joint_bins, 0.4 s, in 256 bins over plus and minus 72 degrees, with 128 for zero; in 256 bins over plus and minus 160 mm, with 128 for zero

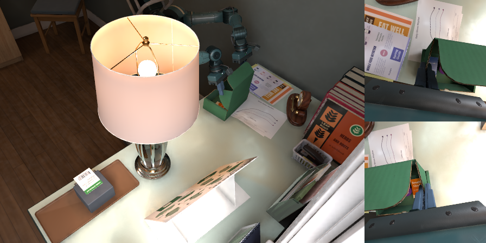R joints 105 14 -90 77 -96 85 58, 573 -22 174, 38 3 -93, 9 -100 0, 2. L joints 102 40 -86 91 -97 87 48, 567 191 176, 38 -3 -92, -6 -100 0, 2. Torso joints 223. Base. Camera 1081 -970 1136, -41 52 -75, 75 66 5

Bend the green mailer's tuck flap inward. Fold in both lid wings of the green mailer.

130 130 119 155 104 124 170 0 126 136 123 157 101 122 167 0 128 128 128 128
